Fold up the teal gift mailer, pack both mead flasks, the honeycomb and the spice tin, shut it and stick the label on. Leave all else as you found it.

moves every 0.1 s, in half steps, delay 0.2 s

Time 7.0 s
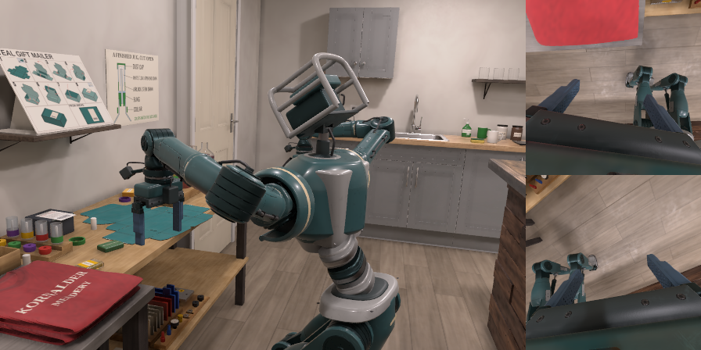C511 R541599696500600501552500585110e609537664 L442587496500600500552500586110e489546439

hold
R500496500 L500494500
R500482500e500482500 L500482500e500482500
R500466500e500464500 L500466500e500464500
R500452500e500454500 L500454500e500456500
R500446500e501456498 L500446500e498456501
R500452500e500458500 L500452500e498460501
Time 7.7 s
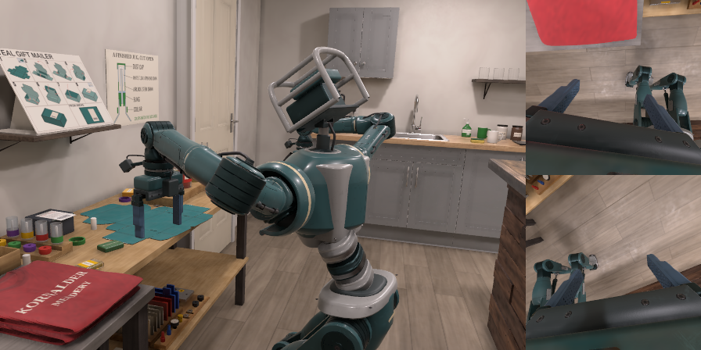C511 R541592696500600501552500585110e609531664 L442580496500600501552500586110e489540439

R500458500e500458500 L500458500e500460500
R500462500e500460500 L500462500e500460500
R500462500e500460500 L500462500e500460500
R500470500e499462502 L500470500e502460499
Re499474502 L500484500e502470499
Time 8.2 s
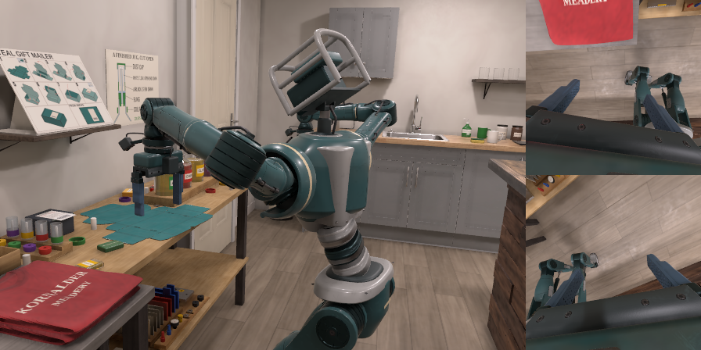C511 R541580696500600501552500585110e609520664 L442568496500600500552500586110e488529439

R500498500
hold
hold
hold
hold
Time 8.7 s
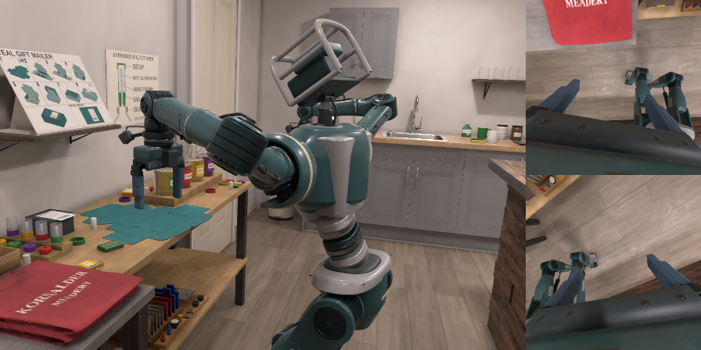C511 R541578696500600501552500585110e609517664 L442566496500600500552500586110e489525439

L499502502502498499500
L502504509505494497500
L505508520512488495500
L508514531517482490500
L512518541523474485500e495514496
L515518552528466481500e493520496
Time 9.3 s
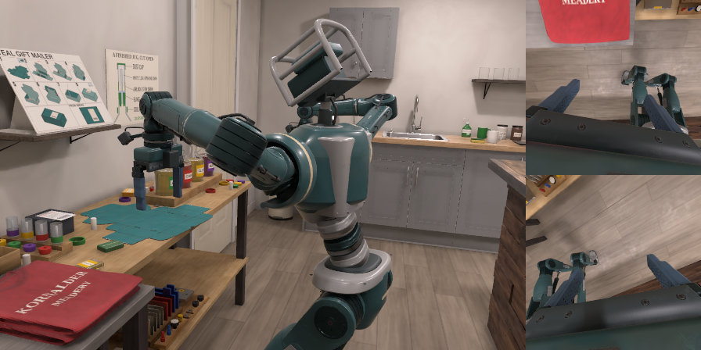C511 R541578696500600501552500585110e609517664 L443568500504600509544491589110e488526439

L516514562533458476500e493522496
L518510571538452469500e492520498
L518506579538446459500e491522495
L515498583538440450500e488524497
L510488584539434440500e488526499
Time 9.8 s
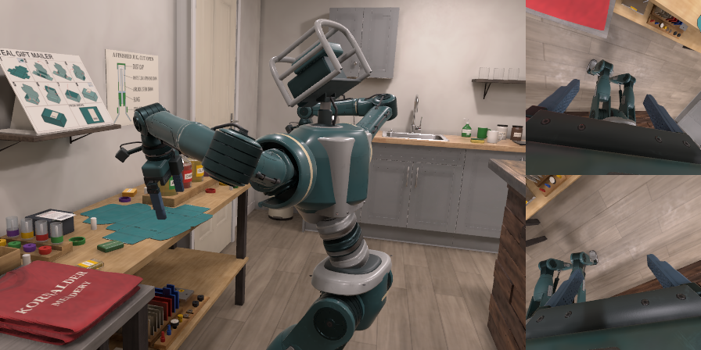C511 R541578696500600501552500585110e609517664 L447572515516591539505460591110e486531438

L504478584538430429500e488530497
L496472582534430420500e486528498
L485470577532430411500e483530502
L473470569529430402500e485528500
L463472560526434395500e482524504
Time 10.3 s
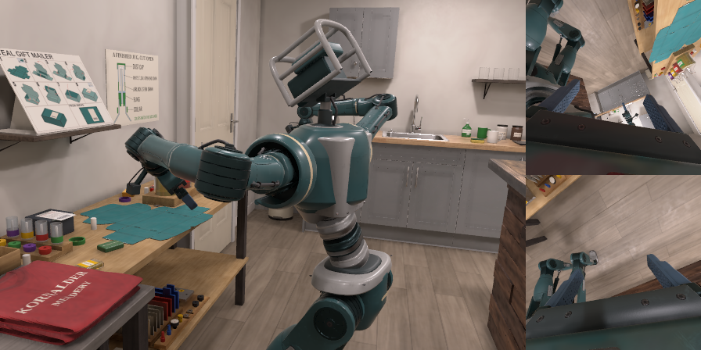C511 R541578696500600501552500585110e609517664 L447567538526555579427458553110e482539438

L453480551522436388500e479522507
L443490542519440385500e480526505
L439504533519444385500e482524505
L437518524516448386500e482520505
L439534517514452388500e481516507
